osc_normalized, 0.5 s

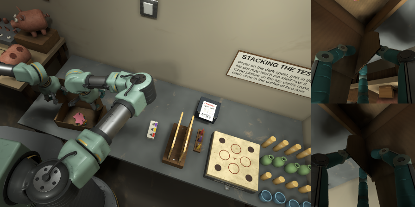R 494 -99 181, 30 -6 -95, 90 35 26, 38, tips 0 -29 146, 22 13 147, -23 13 147. L 493 100 180, 30 6 -95, -90 35 -26, 38, tips 0 29 147, 21 -12 147, -23 -13 146. Base. Camera -16 -445 1034, 54 6 -84, 19 -98 6

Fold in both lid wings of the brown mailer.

[-0.116, 0.006, 0.377, 0.001, 0.000, 0.177, 0.41, 0.000, -0.012, 0.001, 0.016, 0.007, 0.001, -0.011, 0.004, -0.001, -0.073, 0.006, 0.243, 0.000, 0.003, -0.063, 0.41, 0.000, 0.015, -0.002, 0.032, -0.020, 0.000, -0.028, -0.014, 0.001, 0.000, 0.000, 0.000]
